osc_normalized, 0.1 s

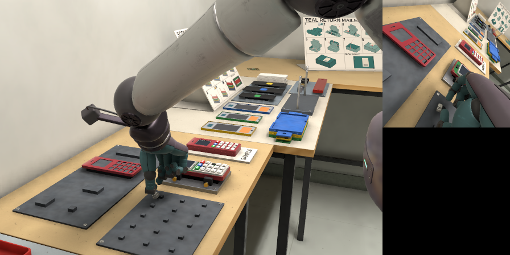R 517 47 19, 0 0 -100, 10 -100 0, 8, tips 17 31 106, 18 63 108, 6 44 74, -10 40 66, -21 40 59. Base. Camera 195 695 385, 35 -88 -31, -93 -37 1

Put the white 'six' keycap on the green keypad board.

[0.001, -0.001, -0.012, 0.000, 0.000, 0.000, 0.84, 0.000, 0.000, 0.000, 0.000, 0.000, 0.000, 0.000, 0.000, 0.000, 0.000, 0.000, 0.000, 0.000, 0.000, 0.000, 0.000, 0.000, 0.000]
